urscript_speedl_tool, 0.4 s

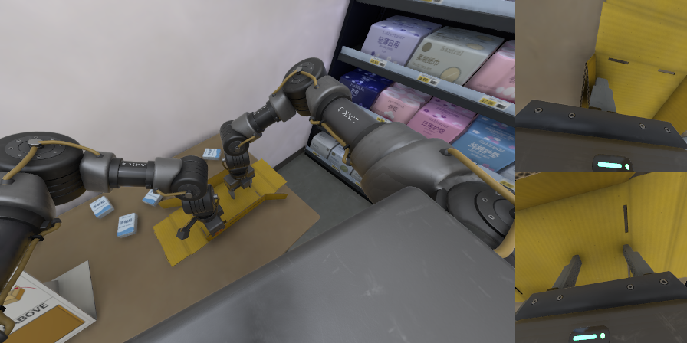R -68 649 389, 0 100 1, 76 0 65, 76. L -153 628 227, 0 100 1, -62 -1 78, 0. Base. Camera 664, 0 80 60, 100 0 0

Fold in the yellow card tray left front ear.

speedl(in_tool([0.000, 0.000, 0.000, 0.00, 0.00, 0.00]), a=5) # right
rq_move(79) # right
speedl(in_tool([0.127, 0.070, -0.015, 0.00, 0.00, 0.00]), a=5) # left
rq_move(255) # left
set_base([0.000, 0.000, 0.000])
